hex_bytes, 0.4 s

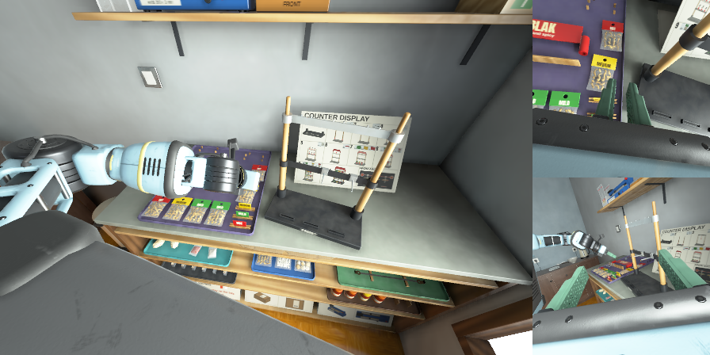R 458 291 94, -70 -18 69, 70 1 71, 101. L -57 412 447, 18 70 69, 96 1 -27, 17. Base. Head 21 42. Camera 584, 0 67 74, 100 0 0

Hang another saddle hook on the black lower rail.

80080080080080080014F6DF35490883C8007B7D22800800800800800
